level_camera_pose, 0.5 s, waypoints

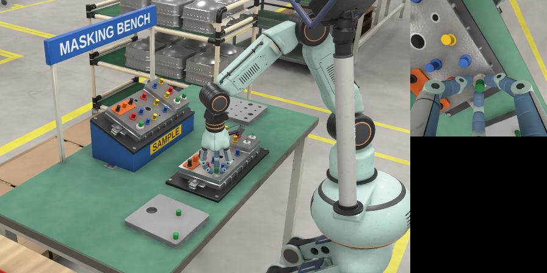R 68 871 1444, 7 99 7, -7 7 -100, 21, tips 0 -18 146, 16 9 146, -16 9 146. Base. Camera 949, 2 46 89, 100 -4 0
R517718611507599507493507400021t500500500i500500500m500500500 B500500500

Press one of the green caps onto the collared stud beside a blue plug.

R517711611501600501493501400010t500506500i496497501m505497500
